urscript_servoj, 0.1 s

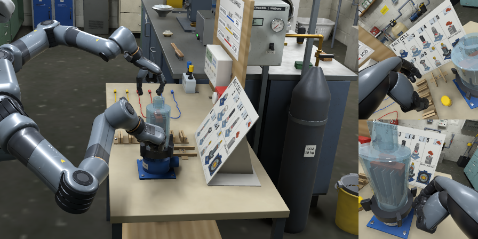R joints 34 62 -44 134 31 -73 100, 547 -103 981, 15 43 -89, 95 -31 1, 0, tips 24 43 81, 24 49 124, 6 44 75, -13 40 66. L joints 87 68 -70 116 70 -74 66, 603 109 1102, 0 1 -100, -100 10 0, 50, tips 17 -13 124, 27 -80 125, 6 -80 124, -13 -40 67. Torso joints 630. Camera 24 -1535 1744, 36 84 -39, 93 -37 6
servoj([0.6005, 1.0846, -0.7650, 2.3314, 0.5466, -1.2728, 1.7405]) # right
rq_move(255) # right
set_thumb([0.024, 0.043, 0.081]) # right
set_index([0.024, 0.049, 0.124]) # right
set_middle([0.006, 0.044, 0.075]) # right
set_ring([-0.013, 0.040, 0.066]) # right
servoj([1.5196, 1.1945, -1.2274, 2.0321, 1.2224, -1.2902, 1.1457]) # left
rq_move(121) # left
set_thumb([0.017, -0.013, 0.124]) # left
set_index([0.027, -0.080, 0.125]) # left
set_middle([0.006, -0.080, 0.124]) # left
set_ring([-0.013, -0.040, 0.067]) # left
set_torso([0.630])

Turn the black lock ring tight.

servoj([0.6866, 1.0962, -0.7437, 2.1432, 0.7614, -1.0891, 1.4797]) # right
set_thumb([0.024, 0.043, 0.080]) # right
set_index([0.024, 0.046, 0.124]) # right
set_middle([0.006, 0.044, 0.076]) # right
servoj([1.5159, 1.1969, -1.2282, 2.0307, 1.2218, -1.2854, 1.1427]) # left
rq_move(122) # left
set_middle([0.006, -0.080, 0.125]) # left
